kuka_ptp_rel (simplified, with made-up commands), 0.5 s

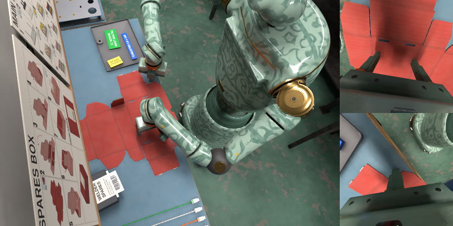R joints 86 35 -90 112 108 -105 48, 442 -123 12, 0 0 -100, -89 46 0, 0. L joints 64 20 -55 93 107 -139 20, 517 105 15, 0 0 -100, 100 1 0, 84. Torso joints 243. Base. Camera 649 415 993, -22 -34 -92, -94 31 11

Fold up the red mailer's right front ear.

R: PTP_REL {A1 0.94, A2 -0.15, A3 0.00, A4 0.38, A5 1.09, A6 -0.46, A7 0.68}
L: PTP_REL {A1 -0.02, A2 0.06, A3 0.00, A4 0.10, A5 0.03, A6 -0.01, A7 0.05}
L: GRIP(84.5)
